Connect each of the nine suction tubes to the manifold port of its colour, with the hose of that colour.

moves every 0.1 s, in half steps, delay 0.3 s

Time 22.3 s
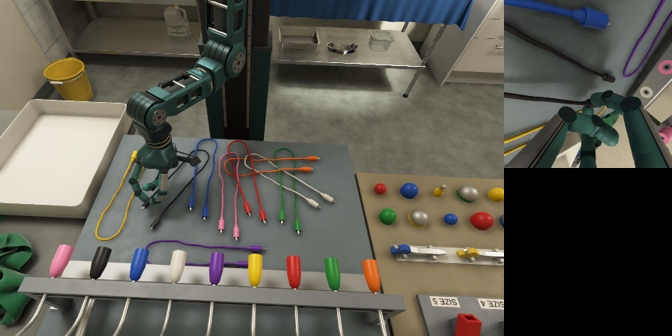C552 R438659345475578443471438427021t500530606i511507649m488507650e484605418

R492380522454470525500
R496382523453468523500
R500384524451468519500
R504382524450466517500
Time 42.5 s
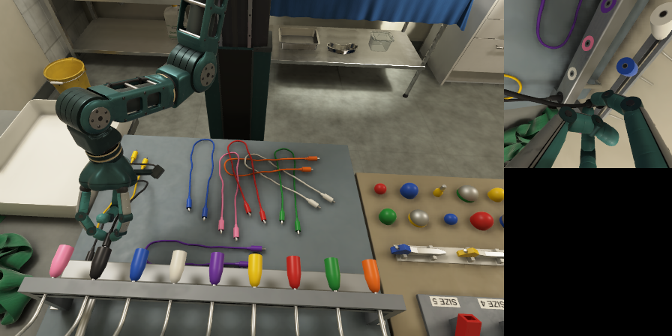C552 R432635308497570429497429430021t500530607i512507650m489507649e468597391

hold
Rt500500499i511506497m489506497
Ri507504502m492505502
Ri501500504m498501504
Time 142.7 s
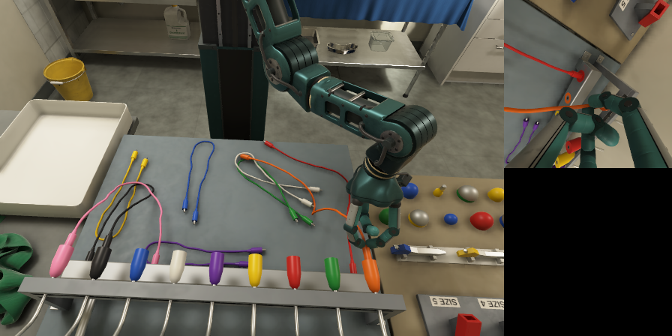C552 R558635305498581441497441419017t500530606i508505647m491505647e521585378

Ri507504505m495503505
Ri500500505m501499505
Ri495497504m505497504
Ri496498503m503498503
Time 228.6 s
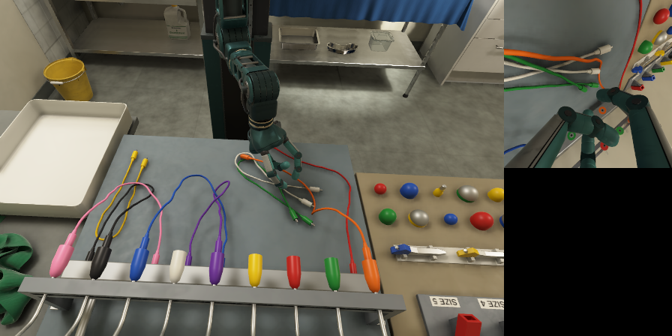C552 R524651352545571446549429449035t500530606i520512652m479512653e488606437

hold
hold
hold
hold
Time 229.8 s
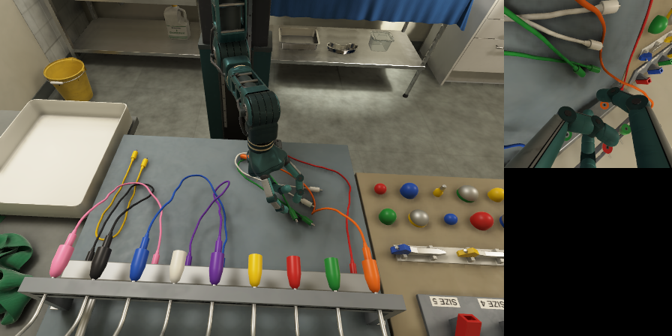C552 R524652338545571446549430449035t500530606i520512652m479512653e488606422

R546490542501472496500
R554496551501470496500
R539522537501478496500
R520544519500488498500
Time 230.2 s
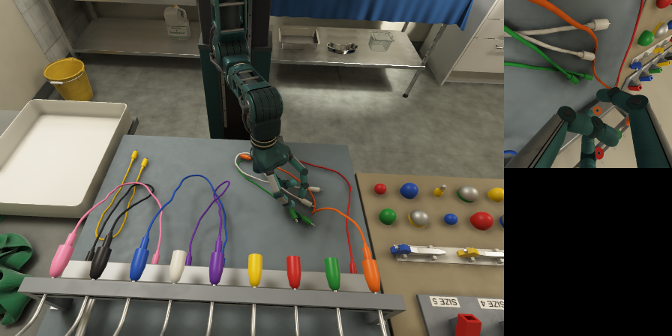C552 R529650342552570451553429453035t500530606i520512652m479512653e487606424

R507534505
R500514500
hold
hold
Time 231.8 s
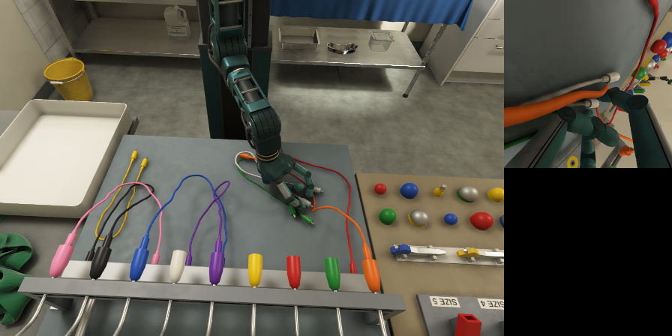C552 R537667350564564457553423464035t500530606i520512652m479512653e486605428

R489514482
R489510482
R495506493
R503502504
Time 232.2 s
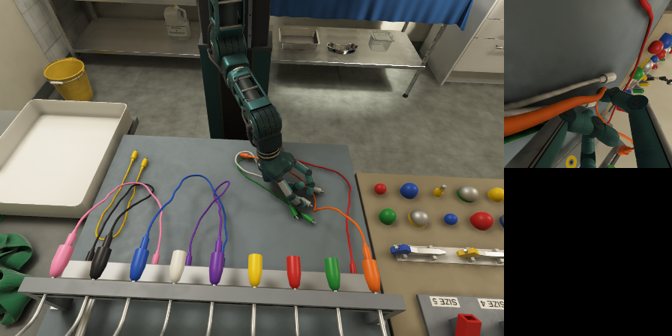C552 R537667350564564457553423464035t500530606i520512652m479512653e485605429

hold
R501500504
hold
hold
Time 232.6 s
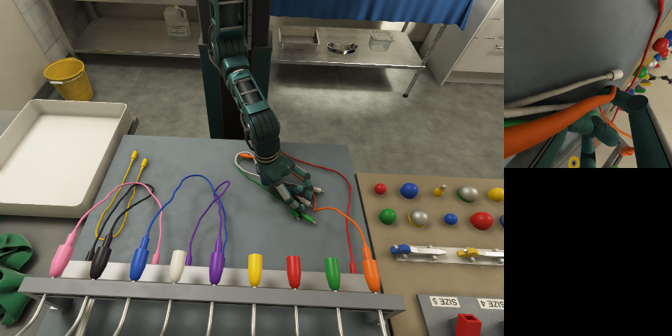C552 R536668348564564458553423464035t500530606i520512652m479512653e486605428

hold
hold
R500500500i491495501m509495500
Ri479488489m521488489
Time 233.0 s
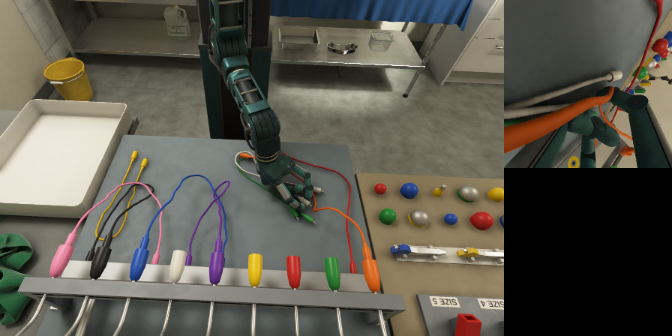C552 R536668349564564458553423464035t500530606i520512652m479512653e486605428

Ri478487487m522487487
Ri478488485m522488485
Ri479488485m521488485
Ri479488485
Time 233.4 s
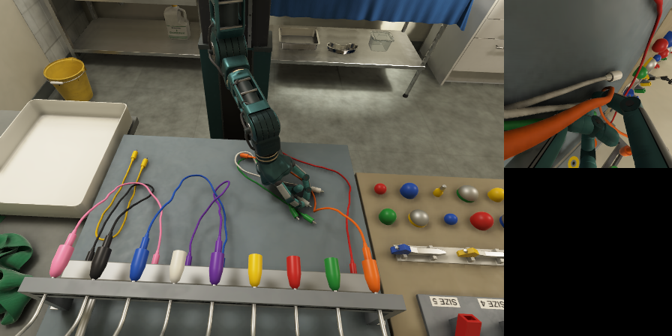C552 R536668349564564457553423464022t500530606i512507651m487507651e486605428

hold
hold
hold
hold
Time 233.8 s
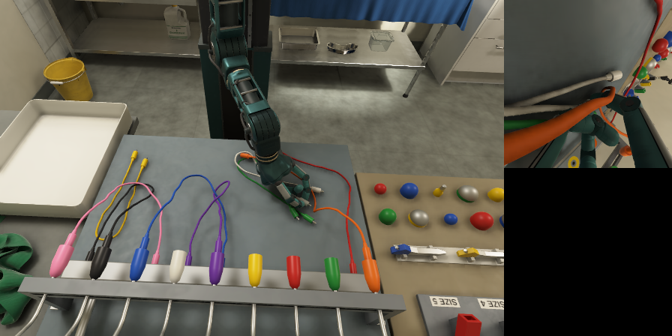C552 R536668349564564458553423464021t500530606i511506649m488507650e486605428

hold
R489478508497492496500
R475456519494482491500
R448452540491468483500
R422462561490456479500
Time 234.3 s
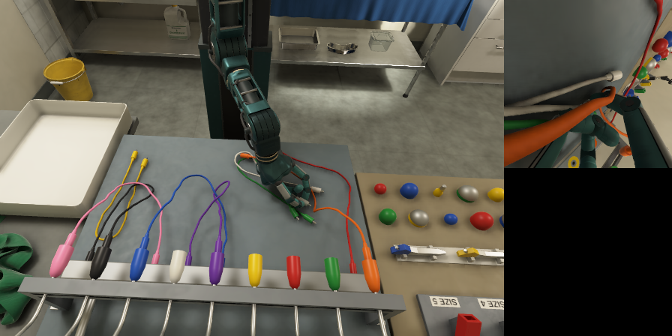C552 R536668349564564458553423464021t500530606i511506649m488507650e486605428

R405474570492462479500
R401482569493474483500
R400490563495496487500
R399494557499516492500
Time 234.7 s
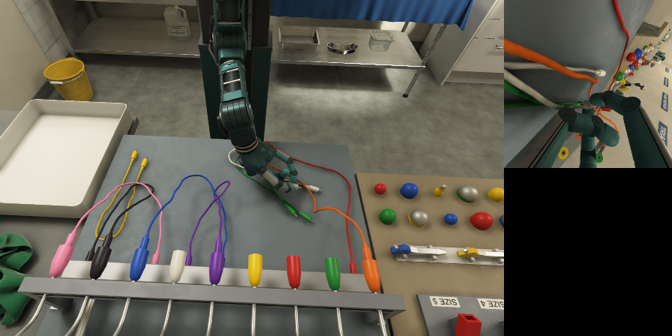C552 R526658357579554470551416480021t500530606i511506649m487507650e487605437

R400494553500532498500
R401494547500546502500
R404494540503556504500
R410494533505564503500
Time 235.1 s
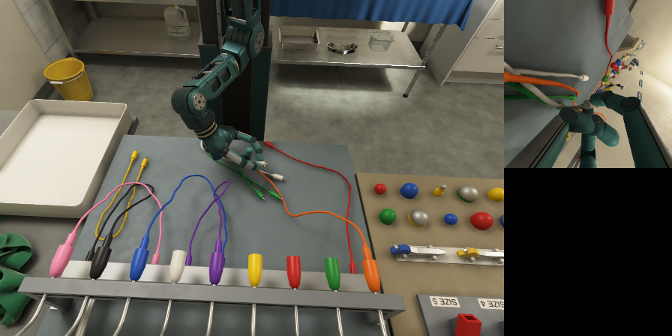C552 R503655371585544472542410486021t500530606i511506649m487507650e498603439

R413490524504566501500
R410482517502568502500
R405470505500568500500
R405456493498566498500
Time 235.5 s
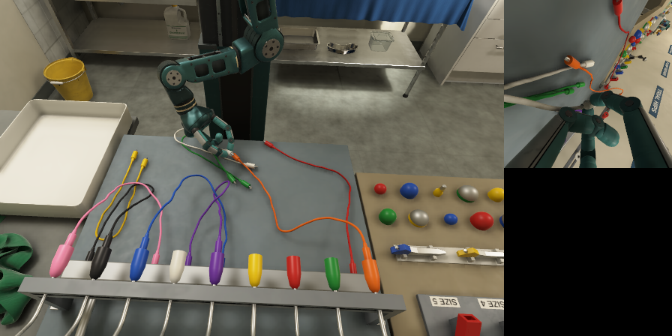C552 R482653380566545441534411470021t500530606i511506649m487507650e511602432

R412438475496558499500
R423424459496548499500
R436426441496534499500
R443434423498524500500
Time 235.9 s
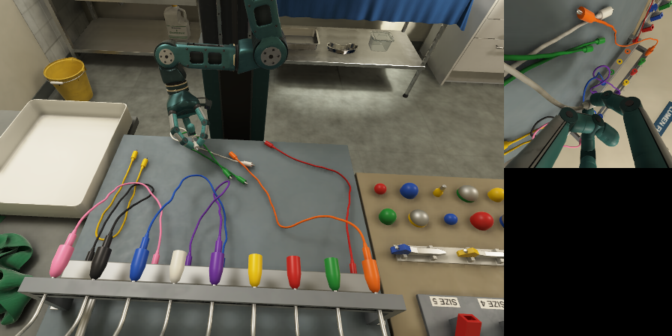C552 R461647380529545416515411457021t500530606i511506649m487507650e513602424

R456452404504514501500
R471472389510508500500
R486492381514506499500
R496510379518506499500
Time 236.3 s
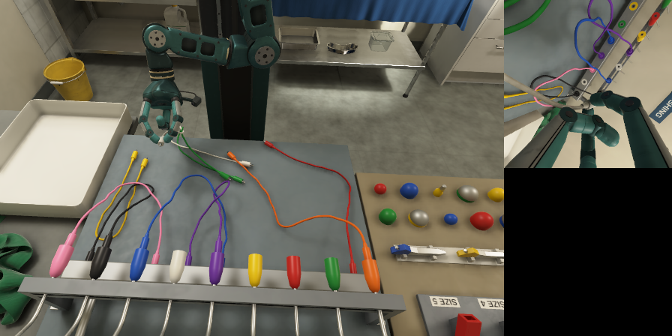C552 R446631367505543410503410457021t500530606i511506649m487507650e506604428

R502536388520506498500
R504562398520508500500
R503584416518506501500
R500598433516502499500
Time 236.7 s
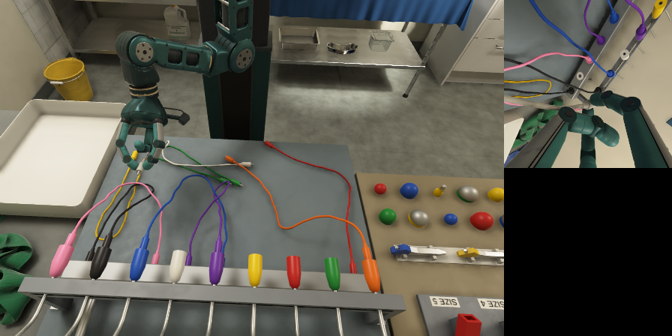C552 R442629342500553415500415447021t500530606i511506649m487507650e488606423

R479596441512500500500
R457584441510500500500
R453554454
R462524470
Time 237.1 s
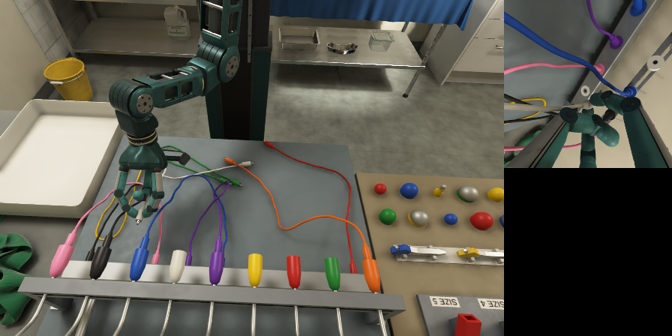C552 R442645323497564423498423437021t500530606i511506649m487507650e479604411

R479508488
R491500498
hold
R500500500
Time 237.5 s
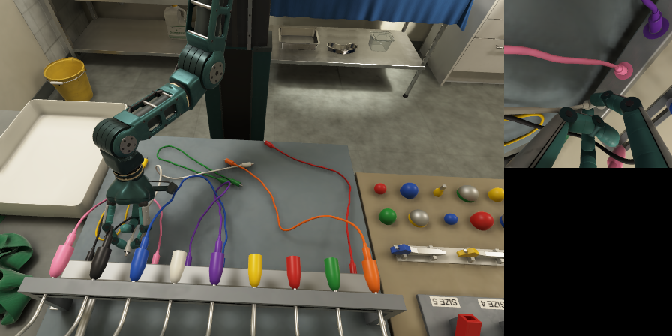C552 R433658312497567426498425433021t500530606i511506649m487507650e471600399

hold
hold
hold
R500502498
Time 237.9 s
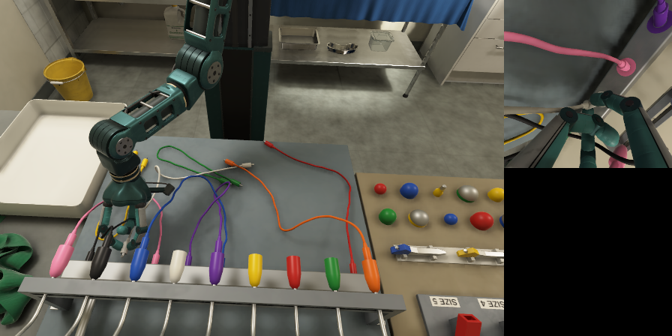C552 R433658312497567426498426433021t500530606i511506649m487507650e470600398

hold
hold
R499500494502500500500
R498500488504500499500
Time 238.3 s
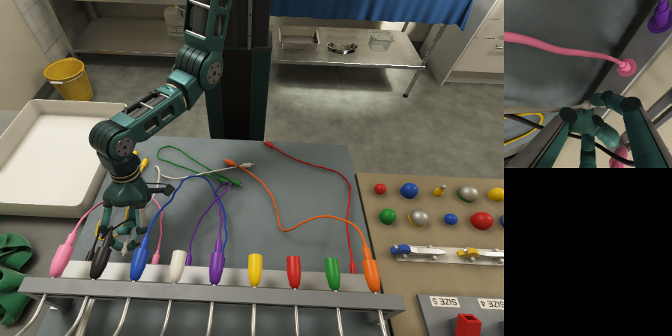C552 R433658312497567426498426433021t500530606i511506649m487507650e470600398

R499500486
R499502486
R499500484
R499498484
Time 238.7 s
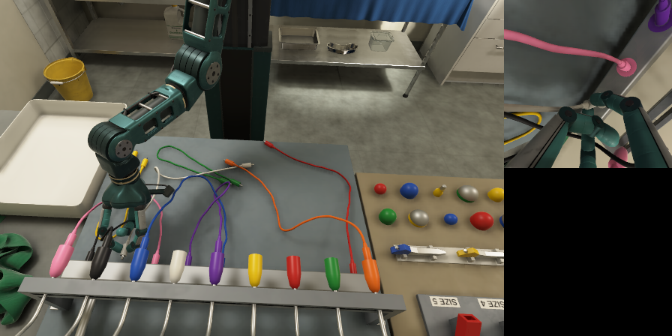C552 R432658311497568426498426432021t500530606i511506649m487507650e470599396

R501500486
R501500484
R497500484
R494500487
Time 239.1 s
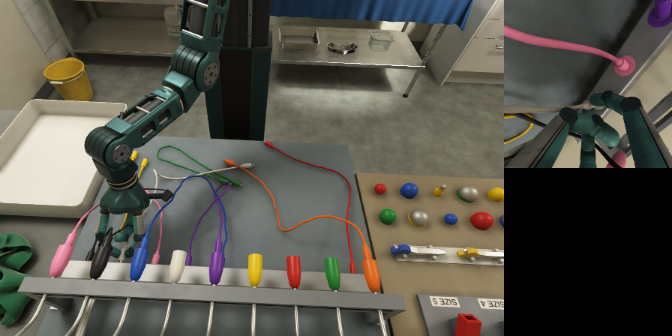C552 R432658308497568427497427432021t500530606i511506649m487507650e469598394

R495500493500500500500
R498500500
hold
R498500500
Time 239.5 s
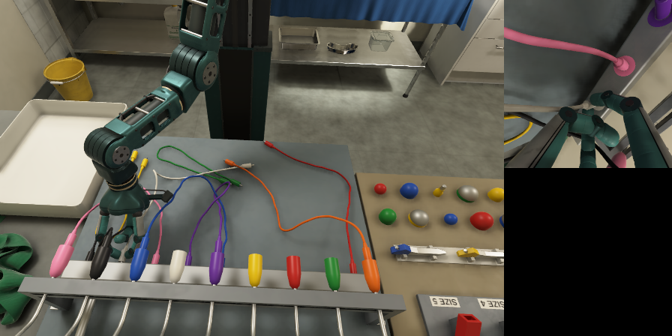C552 R432658308497568427497427432021t500530606i511506649m487507650e468598393

hold
hold
hold
R499500506
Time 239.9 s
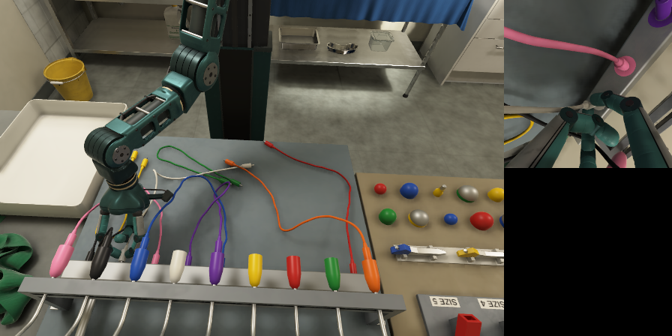C552 R432658308497568427497427432021t500530606i511506649m487507650e469598393

R501502514
R501504508498500498500
R500506498
R499504494498500500500
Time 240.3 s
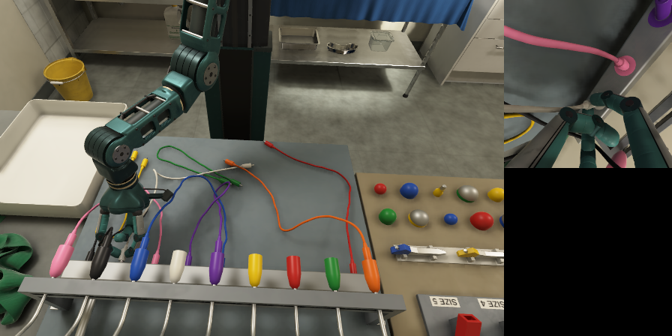C552 R432658309497568427497427432021t500530606i511506649m487507650e469598394

hold
R501502494
R500500488
R499498484
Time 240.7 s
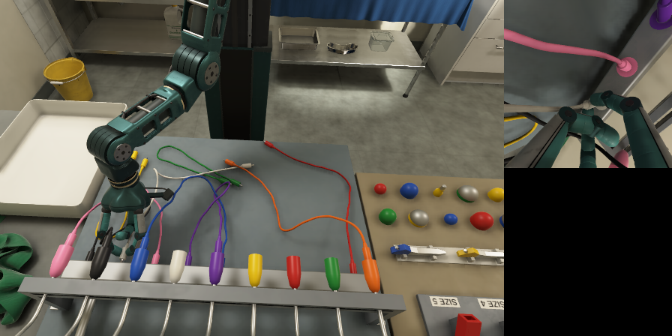C552 R432659309497567426497426433021t500530606i511506649m487507650e469599395

R499498482
R500500478
R499500474
R497502474
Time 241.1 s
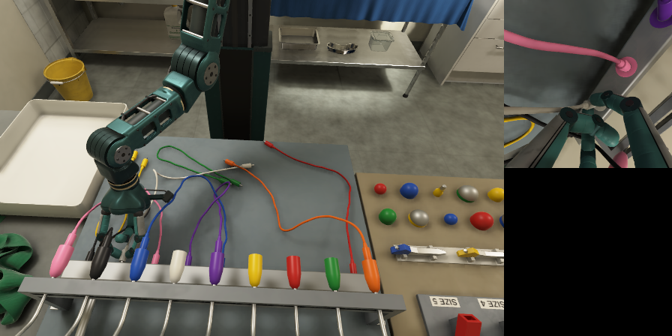C552 R432659308497567426497426433021t500530606i511506649m487507650e469598394

R494502477
R495502487
R497500494
R497500496
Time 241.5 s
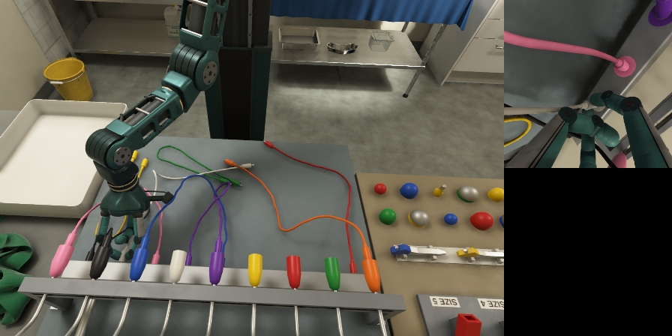C552 R433659307497567426497426433021t500530606i511506649m487507650e468597392

hold
hold
Ri511506498m488507499
Rm489506498
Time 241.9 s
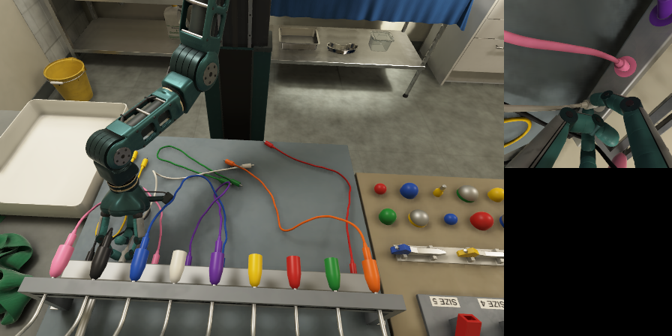C552 R433659307497567426497426433021t500530606i511506649m488507650e469598393

Ri511506498m489506498
Ri511506501m492505501
Ri503502504m498501504
Ri499500504m501499504
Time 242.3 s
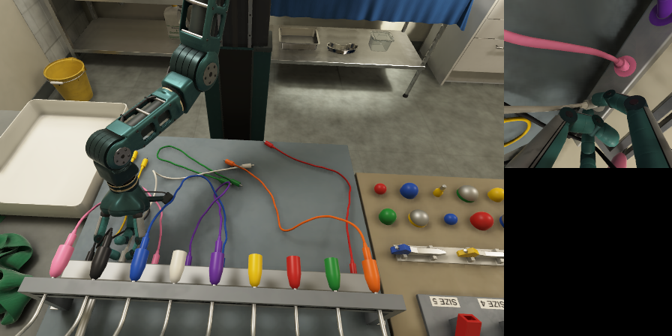C552 R432659307497567426497426433029t500530606i516509647m483510648e469598393

Ri497498504m503498503
Ri497498502
hold
hold
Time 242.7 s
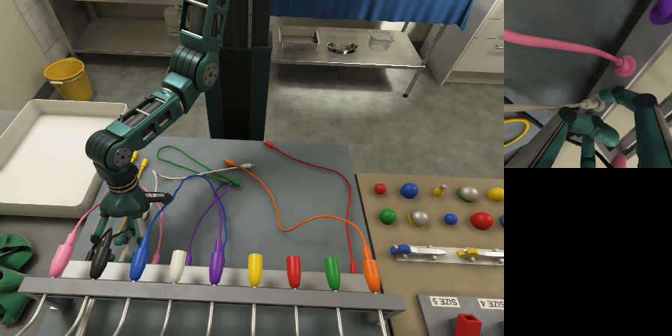C552 R432659307497567426497426433039t500530606i524514650m477513651e469598393

R501504518504502499500
R503506536506502499500
R501504528506502499500
hold
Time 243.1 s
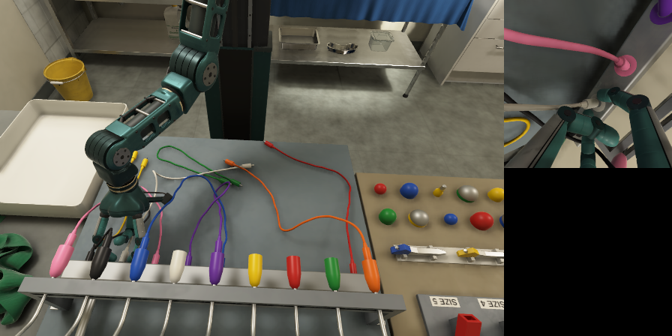C552 R432659307497567426497426433035t500530606i521512652m480511652e469598393

hold
hold
hold
Ri486492498m515491497
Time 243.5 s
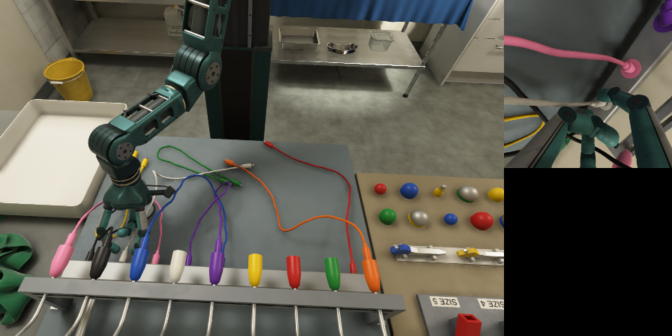C552 R432659312496569428496428431035t500530606i521512652m480512652e470599396

Ri479488490m521488490
Ri479488488m521488488
R500500500i479488484m521488484
Rm520488483
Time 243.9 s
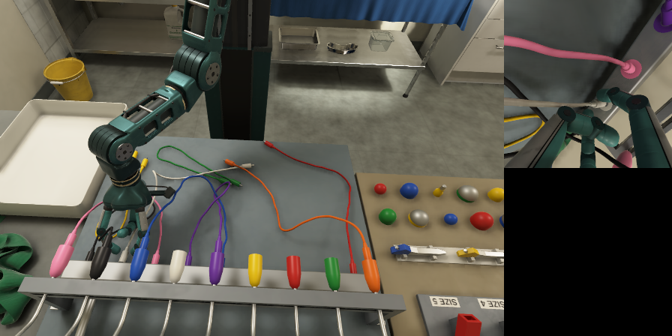C552 R432659312496570428496428430031t500530606i518511652m483510652e470599396

hold
hold
hold
hold
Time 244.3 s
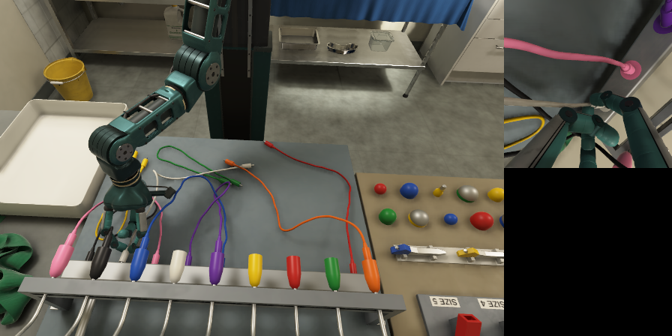C552 R433660311496570428496428430017t500530606i510506649m492505648e470599396

R497498494
R496496487498500500500
R494492479498498500500
R491488471
R491486463
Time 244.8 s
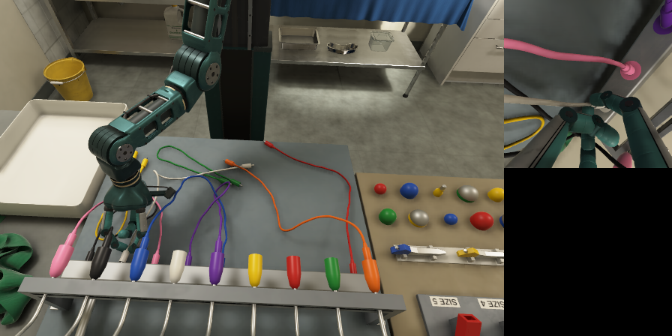C552 R433660311496570429496429430017t500530606i510506649m492504647e470599395

R490486457
R490484455
R488484455
R490488459
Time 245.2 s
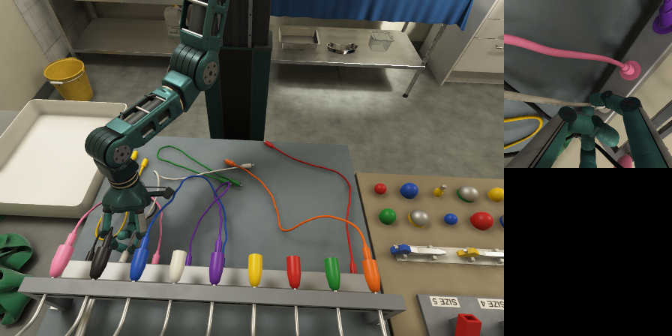C552 R433660311498571430496430429017t500530606i510506649m493504646e468598393

R491488463
R491490485
R493494507
R494496503
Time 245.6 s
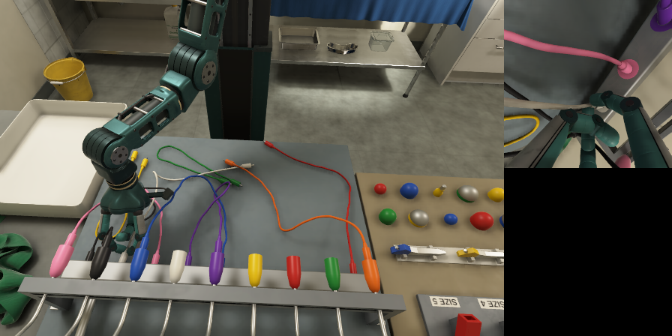C552 R433659310498572430496430429017t500530606i510506648m493504646e468597392

R495496495498500500500
R495494493
hold
hold
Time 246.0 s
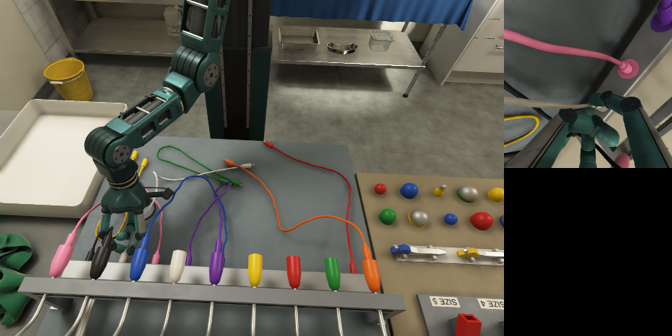C552 R433659310498570429497429430017t500530606i510506649m493504646e469598394

hold
Ri496498496m502499498
Ri511506498m489506498
hold
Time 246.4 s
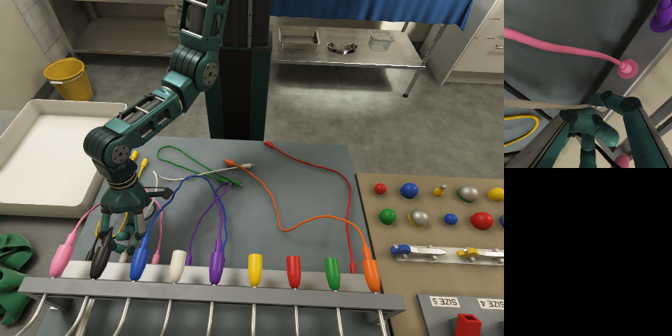C552 R433659310499570429498429430017t500530606i510506649m493504646e468598393

Ri511506498m489506498
Ri511506500m488507502
Ri503502504m494504506
Ri499499504m500500505
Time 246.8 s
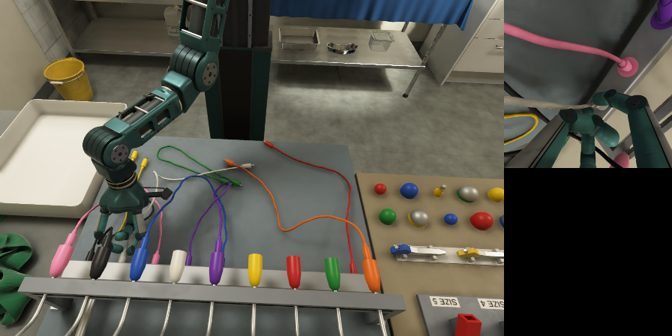C552 R432658309498570428497428430026t500530606i517510647m487508644e468598393

Ri496497504m503498504
Rm501499504
Ri498499502
hold
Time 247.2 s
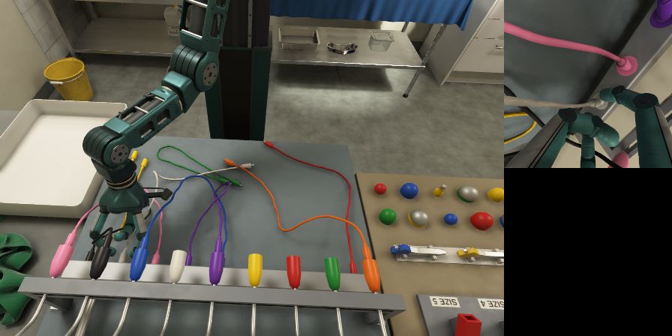C552 R432658309497569428497428431039t500530606i524514650m478513648e468598393

hold
hold
hold
hold
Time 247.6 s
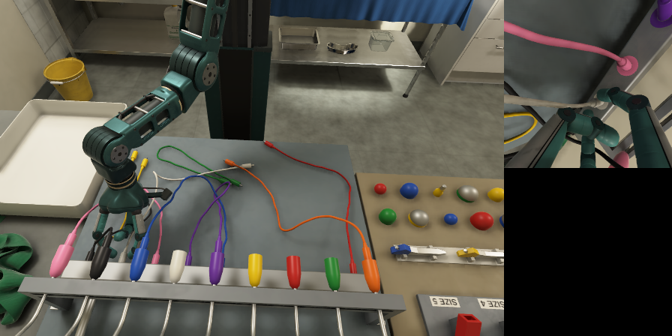C552 R432658309498569428497428431035t500530606i521512652m480512652e468598393

hold
R505474515500506500500
R512446530500514500500
R526424540498530498500
R539412544495544497500
